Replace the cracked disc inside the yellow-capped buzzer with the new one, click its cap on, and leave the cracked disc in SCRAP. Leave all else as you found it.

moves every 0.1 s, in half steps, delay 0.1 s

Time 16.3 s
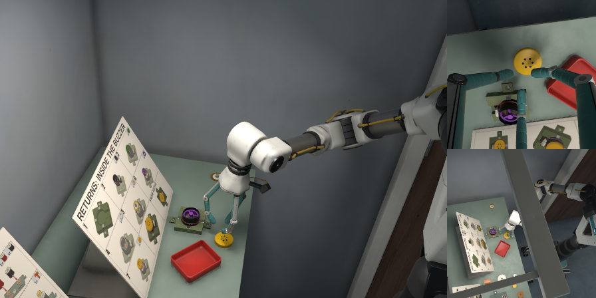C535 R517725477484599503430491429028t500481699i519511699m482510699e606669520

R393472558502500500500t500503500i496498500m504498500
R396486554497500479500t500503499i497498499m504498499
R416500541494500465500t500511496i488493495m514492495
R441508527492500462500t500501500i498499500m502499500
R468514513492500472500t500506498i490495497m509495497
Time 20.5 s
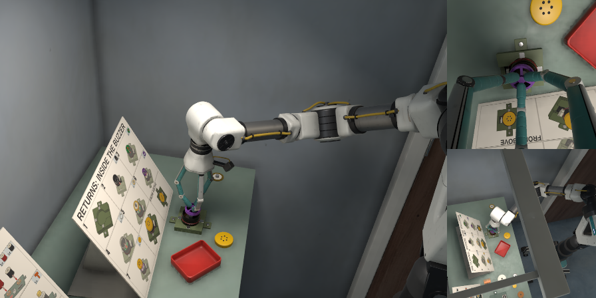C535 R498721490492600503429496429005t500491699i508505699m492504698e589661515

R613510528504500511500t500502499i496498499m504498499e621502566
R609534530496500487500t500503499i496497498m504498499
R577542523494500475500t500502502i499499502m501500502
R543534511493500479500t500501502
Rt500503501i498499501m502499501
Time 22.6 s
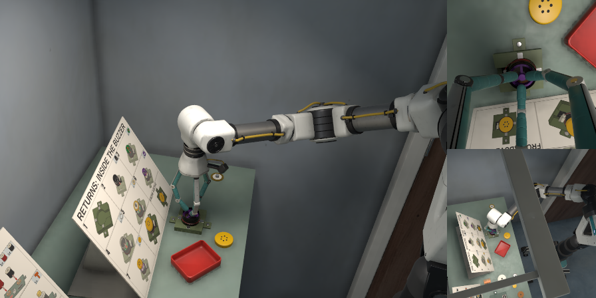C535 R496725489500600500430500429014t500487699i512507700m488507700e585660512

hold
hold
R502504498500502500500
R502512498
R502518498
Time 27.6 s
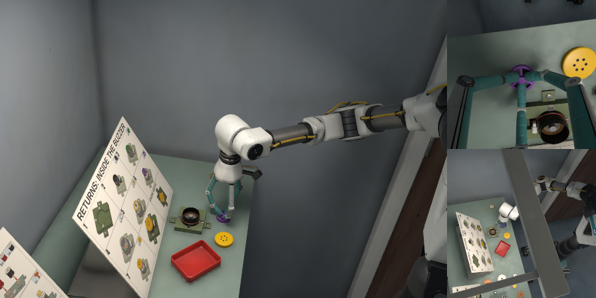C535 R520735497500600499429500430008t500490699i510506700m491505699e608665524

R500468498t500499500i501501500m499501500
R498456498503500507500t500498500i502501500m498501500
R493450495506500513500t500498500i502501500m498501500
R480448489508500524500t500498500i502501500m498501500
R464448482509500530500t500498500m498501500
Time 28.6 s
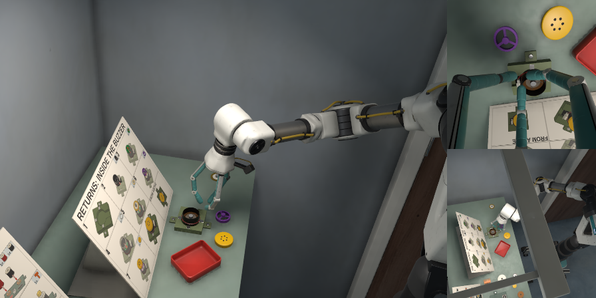C535 R502721491485599504430493429017t500485699i513508700m487508700e598663520

R442510483491498468500
R469516489494500477500
R487520494
R499518496t500499501
hold
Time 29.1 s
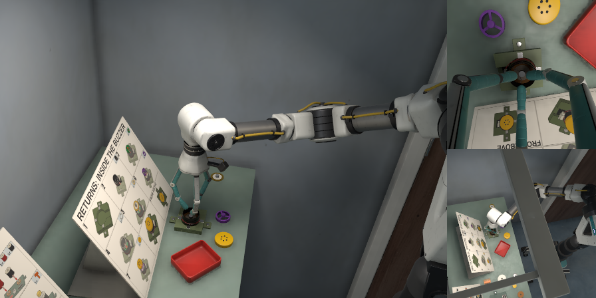C535 R496724489500600500429500429018t500485699i513508700m487508700e585660512

hold
hold
hold
R502506498
R500516500
R500524500
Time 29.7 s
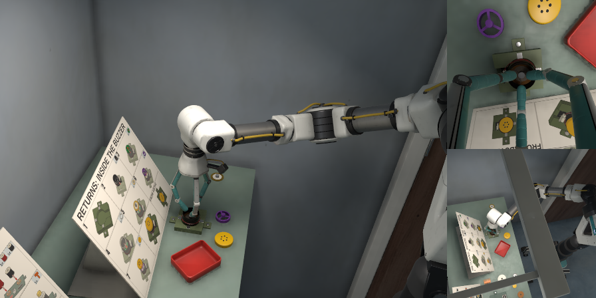C535 R496726489500600500429500429018t500484700i513508700m487508700e585661512

R500524498
R503520496
R503520496
Ri501501500m497502502
Rt500499500m495504503
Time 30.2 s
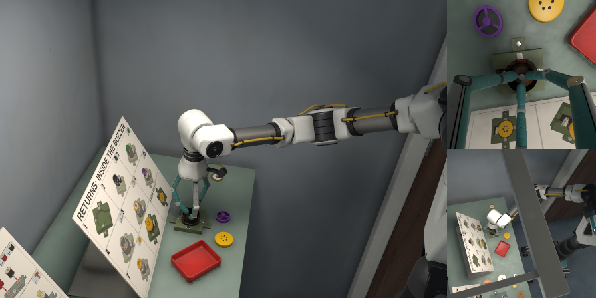C535 R496729489499600500429500429012t500487699i512506699m490505698e585662511

Rt500497500m493504503
Ri504503501m492505503
Rt500497501m491506504
Rt500496501i505504502m490506504
Rt500499501i501502502m496503503
Rt500503501i498500501m500500502
Ri497499501
Rt500505500i497498500m501499501
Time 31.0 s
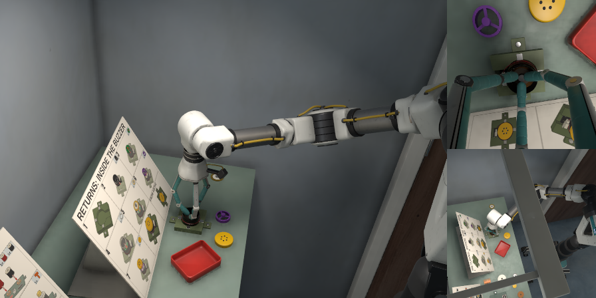C535 R496730489499600500429500429006t500489700i509505699m494504698e585662511

Rt500501499i500501500m498501501
Rt500507497i492496497m506496498
hold
Rm506496498
Rt500505499m506496498
R504506499t500505499i492495497m507496497
Rt500506498i491494496m509495496
Rt500507498i489494496m510494496
Rt500508497i488493495m511494495
Rt500509496i487492494m512493494
R503502496t500510496i485491493m514492494
R503500496t500511496i484490493m515491493
R503496496t500512495i483490492m516490492
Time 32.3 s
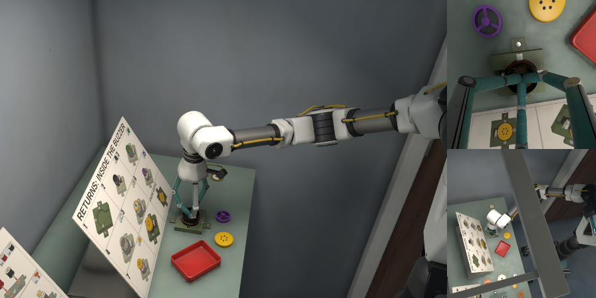C535 R495730489500600500429500429000t500494698i506504698m496503697e585662511

R503490496t500514495i481489492m518490492
R503480496t500515494i480488490m519489491
R503470496t500510497i486492494m513493494
R503460496e494482511
R503456496500498502500
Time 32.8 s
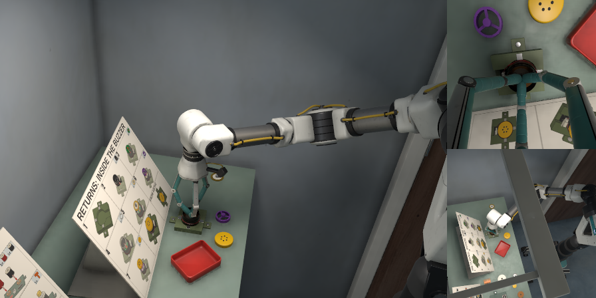C535 R496727489500600500429500429000t500494698i506504698m495503698e585661512

R503458492502498511500
R508462485505496521500
R514470474507496532500
R518476462508494540500
R521482447507490544500
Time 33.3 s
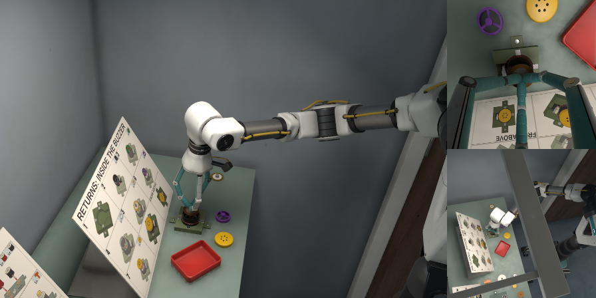C535 R496720488491600502431495428000t500494698i506504698m495503698e589661515

R523484433507488542500
R527486409504482535500
R530490387504478527500
R530500373502476512500
R529510371500476502500
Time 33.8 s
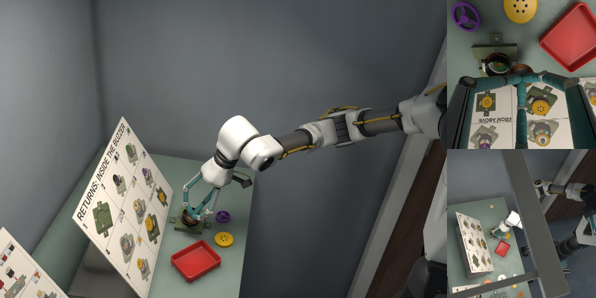C535 R499717474465594504441481422000t500494698i506504698m495503698e600667518

R525526382501478496500
R522538402500480498500
R517540434
R510534463
hold
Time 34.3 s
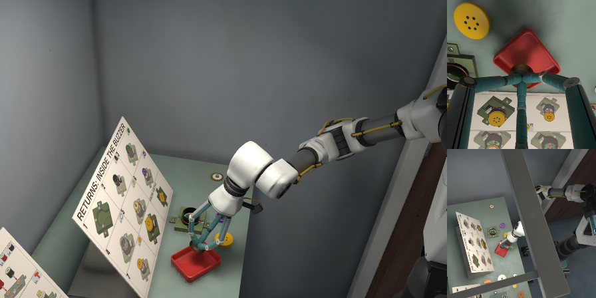C535 R503723452464593499453481414000t500494698i506504698m495503698e598673510

hold
R500502498
hold
hold
hold
R504508499
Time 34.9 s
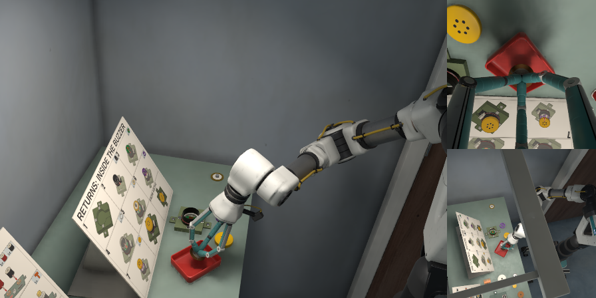C535 R504725451464593499453481414000t500494698i506504698m495503698e598674510

R506520499
R508530501
R506532501
R502526500502500500500
R500520498
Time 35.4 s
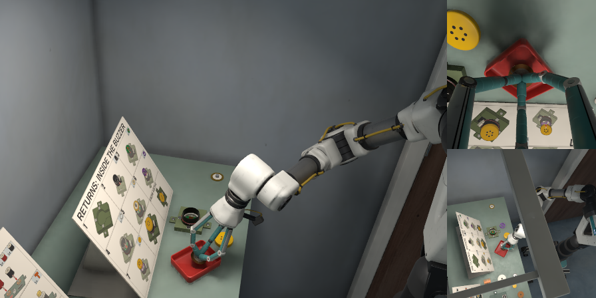C535 R504730451464593499453481414000t500494698i506504698m495503698e600675510

hold
hold
hold
hold
R503496496t500509496
R503490496t500505498i491494496m508495496
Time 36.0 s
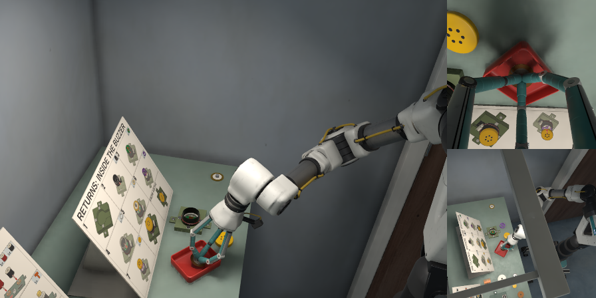C535 R504732451464593500453482413000t500494698i506504698m495503698e600676509

R500470498t500497500i500500499m498501500
R500450500t500492502i506503501m492504502
R502438511500502500500t500491502i508505502m491505502
R503436529500506502500i507504502
R508438564498512502500t500498500
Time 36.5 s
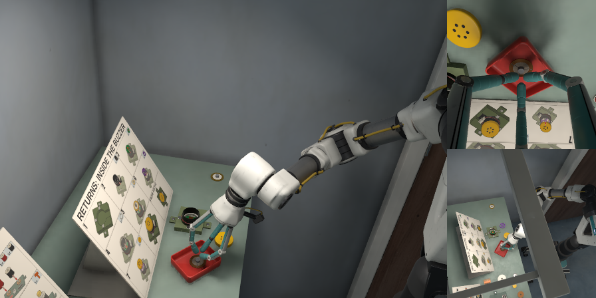C535 R504726452464593500453482413013t500487699i511506699m489506699e599674510

R513444597497520504500
R517454624497524506500
R519464635499528508500e571462572
R520474641499528508500
R520480643501528508500
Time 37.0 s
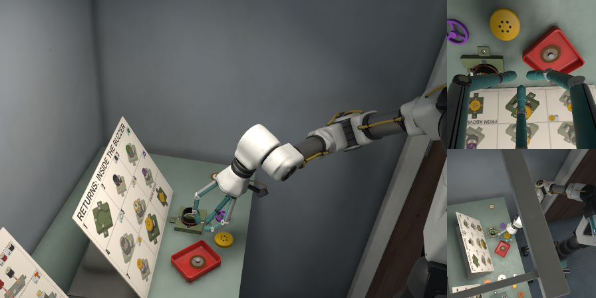C535 R507716473461592503442478421018t500485699i514508700m486508700e610667523

R520488643501528506500
R517492645501530504500
R517496645502530500500
R515502644501530494500
R515506644498530488500
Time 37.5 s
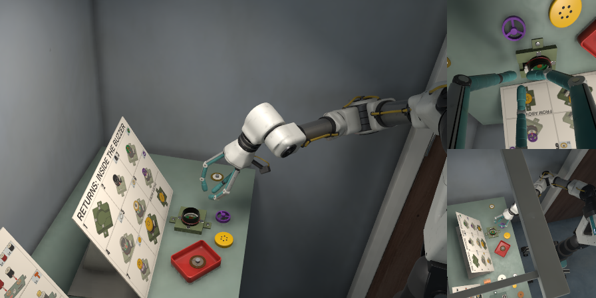C535 R509714500459591511430476433018t500485699i514508700m486508700e620661531

R511510644495530483500
R510516641490530476500
R509522635487528470500
R508528625481526465500
R505536608480522462500
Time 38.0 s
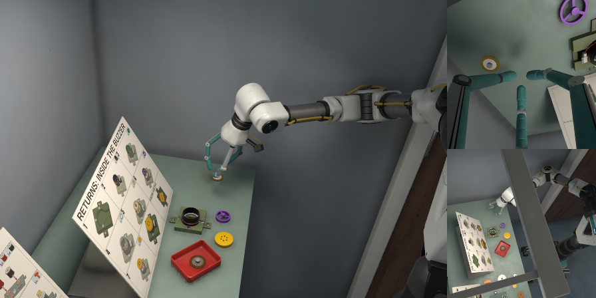C535 R513717529474596513415484449018t500485699i514508700m486508700e622655535

R502546585479516464500
R502552563481512467500
R503548535485508477500
R504536515
R504520503499502496500
